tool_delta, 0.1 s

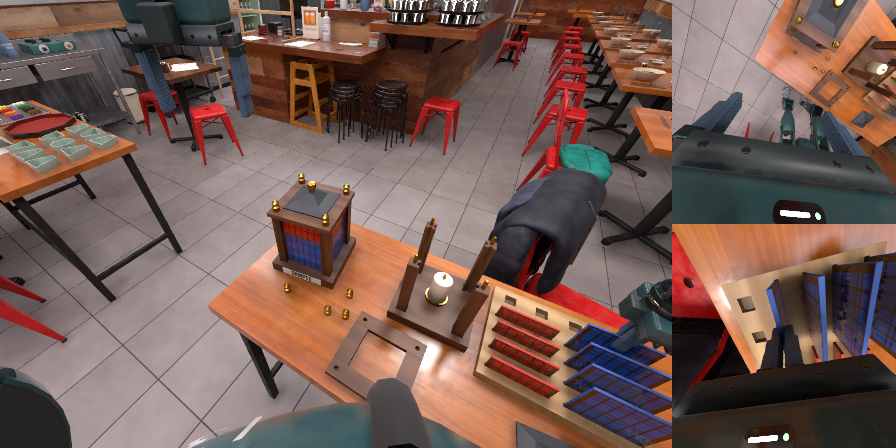R 564 539 255, 1 100 0, -52 0 -85, 5. L -183 132 402, 0 100 0, 99 0 -17, 110. Base. Camera 643, 0 66 75, 100 0 0

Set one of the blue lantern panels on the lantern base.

R500500492500500500495 B500500500
